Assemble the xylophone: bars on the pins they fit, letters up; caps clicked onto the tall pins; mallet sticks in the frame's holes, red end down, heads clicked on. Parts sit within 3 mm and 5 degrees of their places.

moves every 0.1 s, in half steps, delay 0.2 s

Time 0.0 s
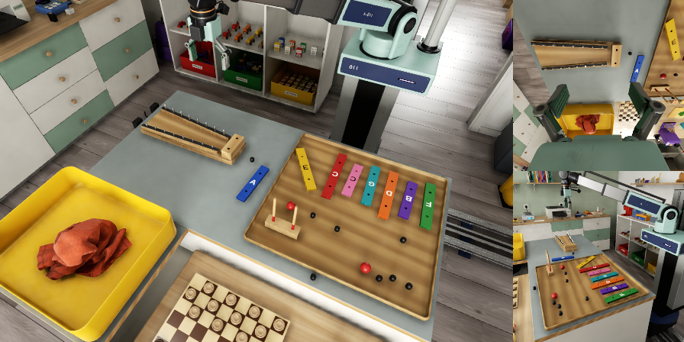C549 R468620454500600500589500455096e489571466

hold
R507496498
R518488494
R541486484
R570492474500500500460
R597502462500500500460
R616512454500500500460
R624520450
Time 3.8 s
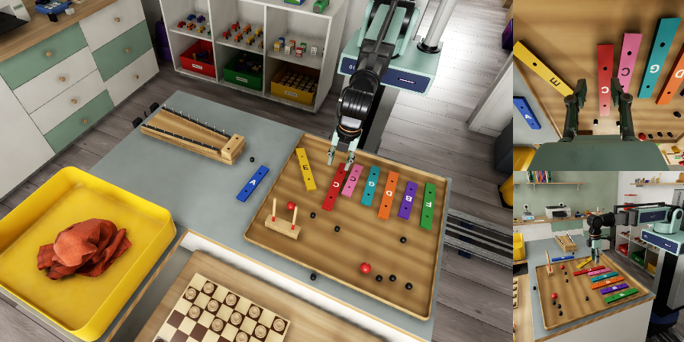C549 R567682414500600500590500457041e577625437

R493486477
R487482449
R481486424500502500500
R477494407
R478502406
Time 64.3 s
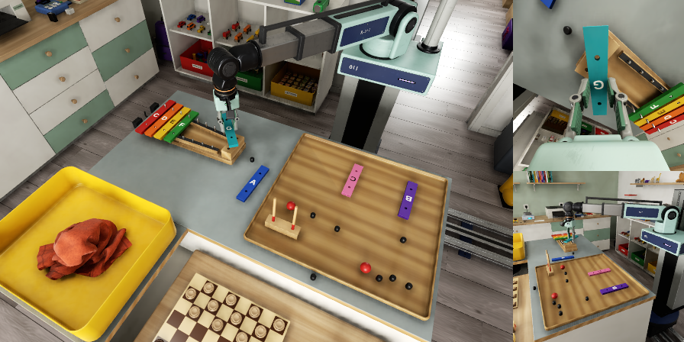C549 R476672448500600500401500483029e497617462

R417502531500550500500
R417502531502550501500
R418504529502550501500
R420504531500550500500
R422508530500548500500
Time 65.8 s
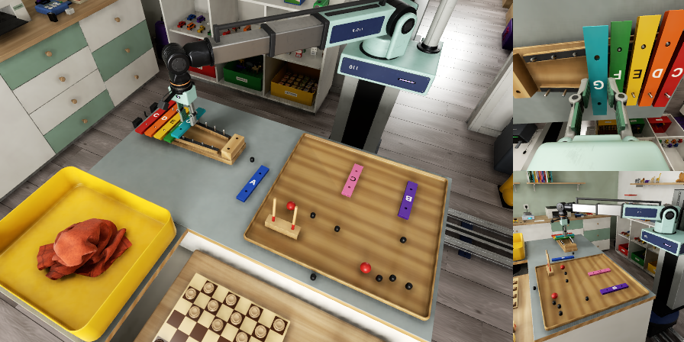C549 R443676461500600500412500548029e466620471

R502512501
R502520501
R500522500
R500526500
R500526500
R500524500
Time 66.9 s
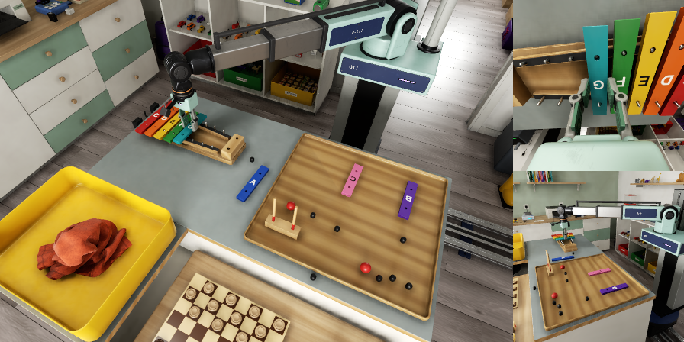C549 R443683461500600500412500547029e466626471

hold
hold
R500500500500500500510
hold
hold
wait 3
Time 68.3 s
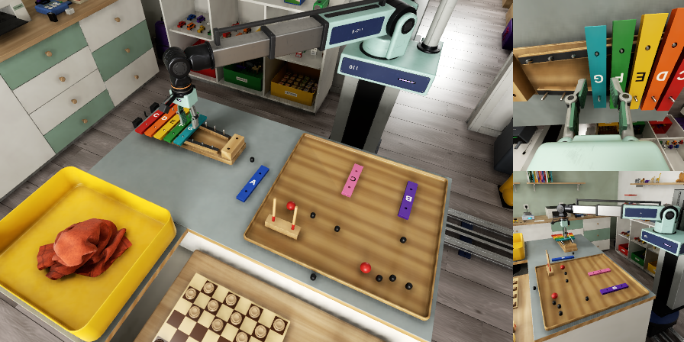C549 R443676461500600500411500546042e466621471

R500492500500414500500
R500498500500394500500
R500500500500382500500
R500500500500376500500
R500500500500374500500
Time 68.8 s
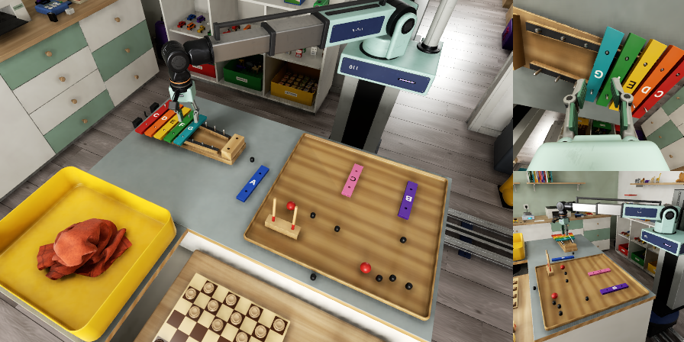C549 R443675461500600500400500493042e466618471

R500500500500374500500
R500500500500374500500
R500500500500374500500
R500500500500374500500
R501500498500378500500
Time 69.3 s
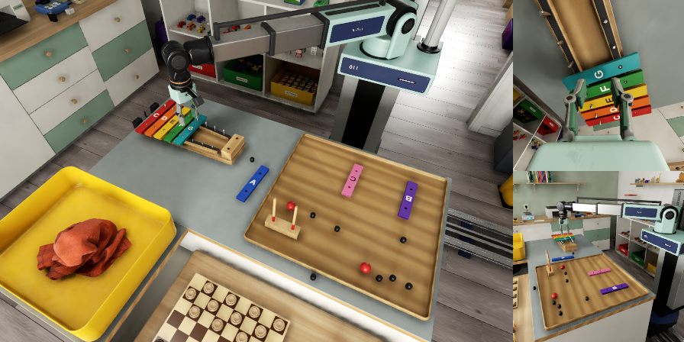C549 R443675461500600500441500419042e466618471

R505492494500406500500
R514482486500438500500
R533476468500458500500
R553476450500464500500
R572480432500460500500
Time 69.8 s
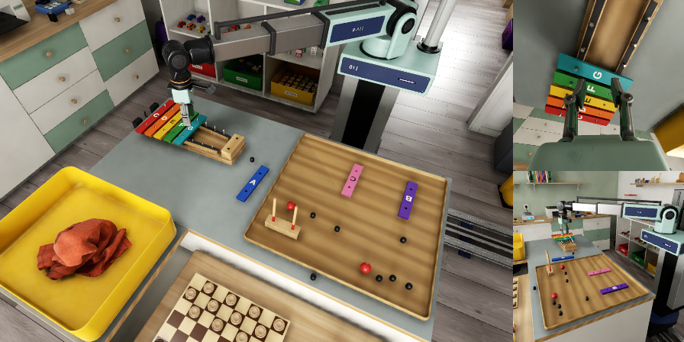C549 R445673459500600500498500400042e467617470

R583486421500456500500
R590494416500452500500
R591498414500452500500
R592502413500452500500
R592504413500452500500
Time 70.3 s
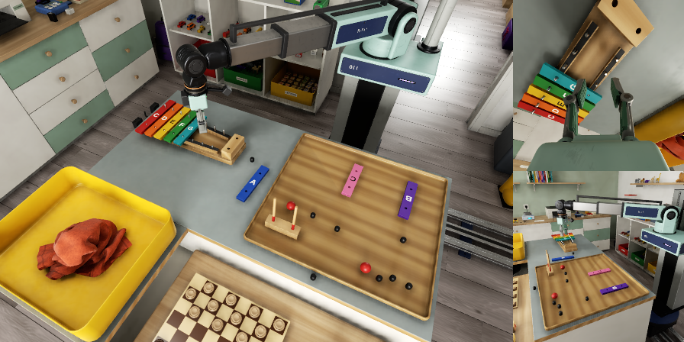C549 R461670444500600500528500404042e482614457

R592506413500450500500
R592510413500450500500
R592512413500450500500
R591516414498452499500
R591520414498452499500
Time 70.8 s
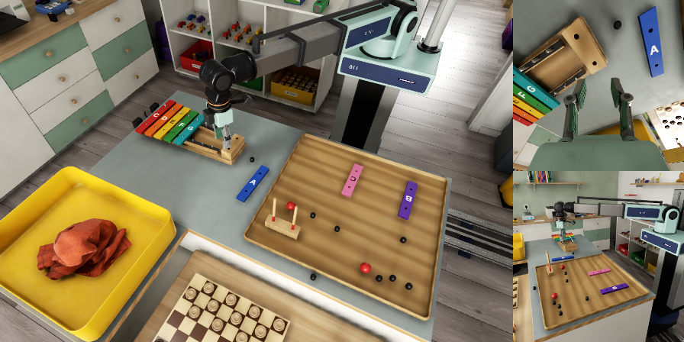C549 R479671426499600500559501419042e499616441

R589528417498452499500
R580536425500454500500
R565544437500460500500
R545544456500474500500
R528540474
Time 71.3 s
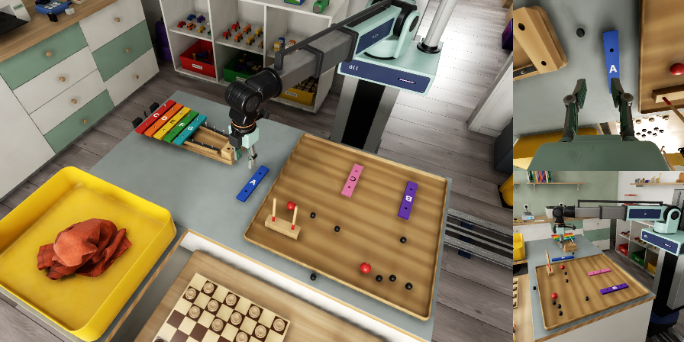C549 R496677410499600500582500442042e513621428

R513526487
hold
hold
hold
hold
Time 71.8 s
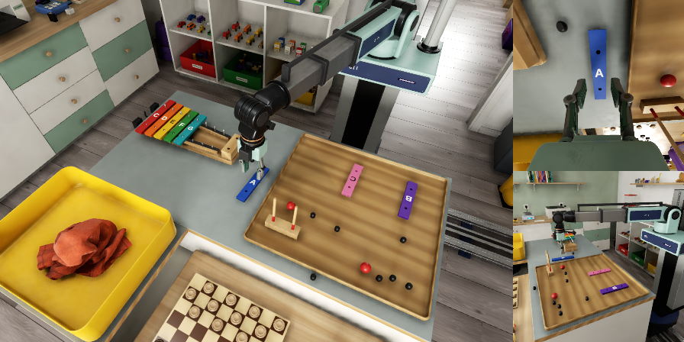C549 R499682406500600500585500447042e516625425

R500518500
R502534501
R502552501
R500554500
R500548500
R500536500
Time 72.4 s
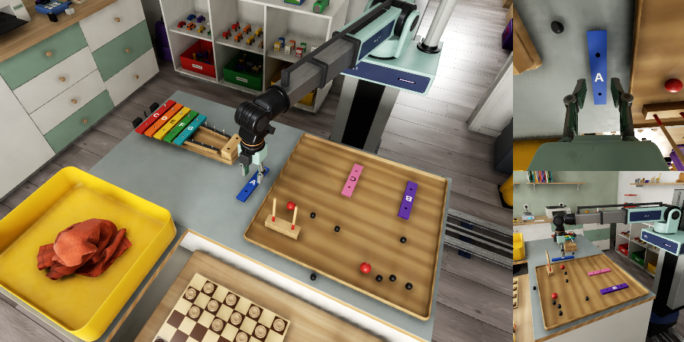C549 R499689406500600500585500447042e516631425

R500520500
hold
hold
hold
R500500500500500500460
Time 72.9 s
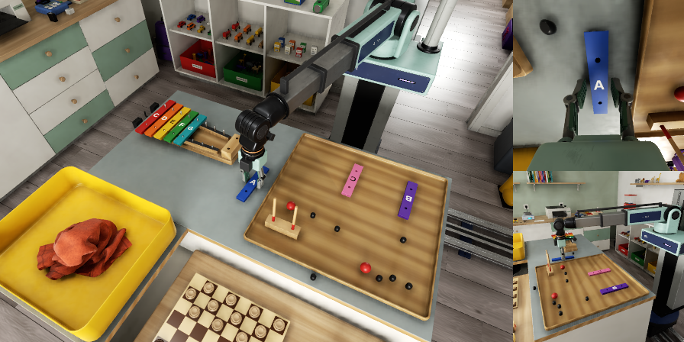C549 R499694406500600500585500447042e516635425

R500500500500500500460
R500500500500500500460
hold
hold
hold
hold
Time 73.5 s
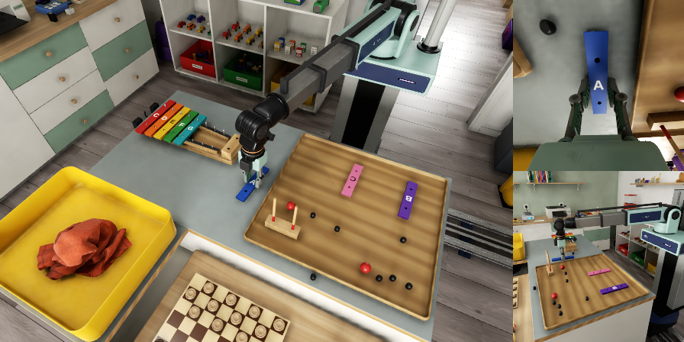C549 R499694406500600500585500447029e516635425

hold
R500486500
R499470502
R490444510
R477426523500498500500
R457422545
R439430564
R424444580501498498500
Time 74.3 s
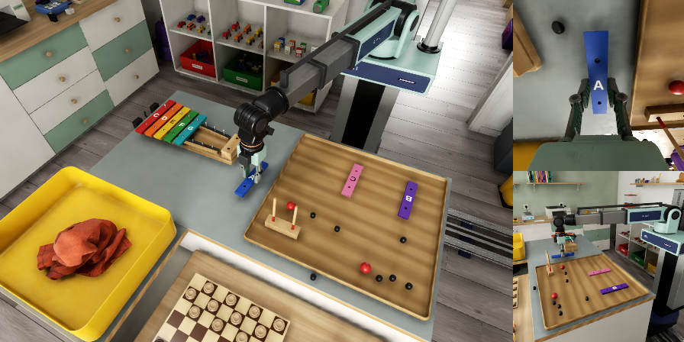C549 R497685408500600500585500447029e514626427

R415456588501496498500
R409468592
R409476596500496500500
R409482596
R407486597502496501500
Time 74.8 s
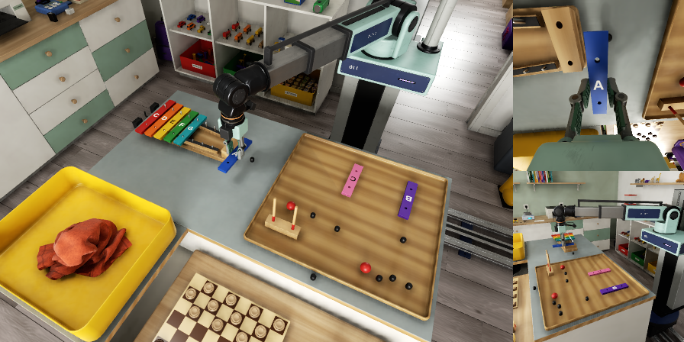C549 R482675425501600500586499449029e499618442

R406490596502496501500
R407494595
R411500593500496500500
R419506586
R434516570
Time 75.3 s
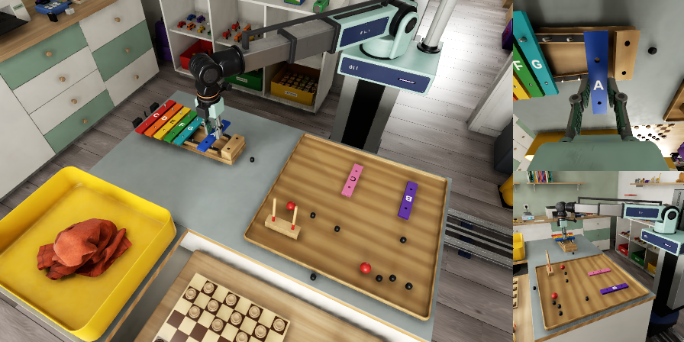C549 R462672446501600500587499451029e483617459

R452522551
R471520530
R486514514
R493508505
hold
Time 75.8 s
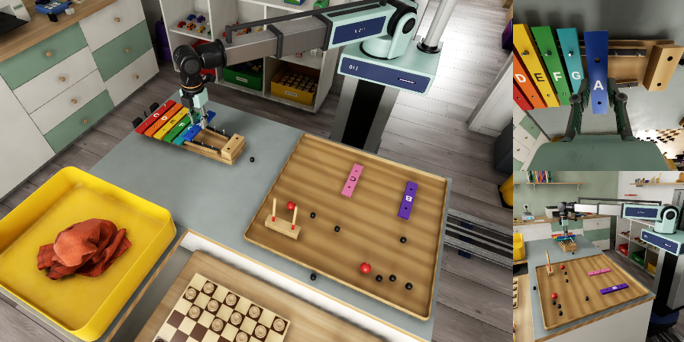C549 R452676456501600500588499452029e474619467

hold
hold
hold
R501506498500498500500
R501512498
R501518498
